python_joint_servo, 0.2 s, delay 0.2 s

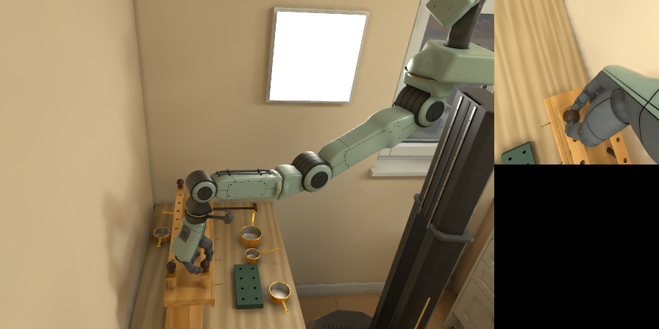R joints -26 59 40 4 -89 -21, 709 333 349, -30 -33 -90, 61 66 -44, 10, tips 20 36 148, 23 76 150, 9 54 76, -13 51 67. Torso joints 833. Base. Camera 571 1096 1147, 3 -86 -51, -100 -7 5
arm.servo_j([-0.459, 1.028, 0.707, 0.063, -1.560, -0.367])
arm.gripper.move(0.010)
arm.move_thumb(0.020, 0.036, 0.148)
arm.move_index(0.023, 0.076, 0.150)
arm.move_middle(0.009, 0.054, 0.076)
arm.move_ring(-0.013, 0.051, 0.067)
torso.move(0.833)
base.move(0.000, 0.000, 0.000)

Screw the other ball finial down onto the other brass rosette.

arm.servo_j([-0.467, 0.962, 0.841, -0.054, -1.614, 0.238])
arm.gripper.move(0.000)
arm.move_thumb(0.029, 0.069, 0.135)
arm.move_index(0.027, 0.041, 0.135)
arm.move_ring(-0.013, 0.051, 0.068)
